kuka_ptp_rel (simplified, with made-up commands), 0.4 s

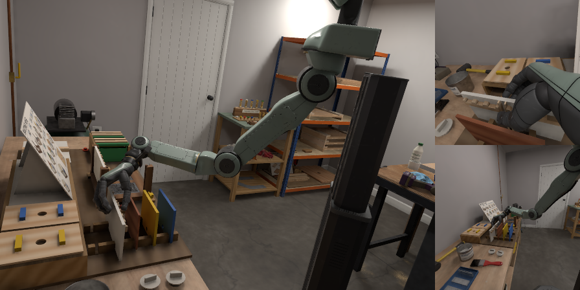R joints -10 31 64 57 -86 -24, 603 313 132, -53 49 -69, 65 76 3, 31, tips 19 31 149, 27 81 150, 5 81 149, -16 81 145. Torso joints 780. Base. Camera 51 1105 679, 28 -92 -29, -93 -33 15

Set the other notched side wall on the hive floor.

GRIP(20.5)
SET_thumb({thumb_x -0.1, thumb_y 5.0, thumb_z 0.0})
SET_index({index_x 0.0, index_y -6.3, index_z 0.0})
SET_middle({middle_x 0.0, middle_y -4.1, middle_z 0.0})
SET_ring({ring_x 0.0, ring_y -5.0, ring_z 0.0})
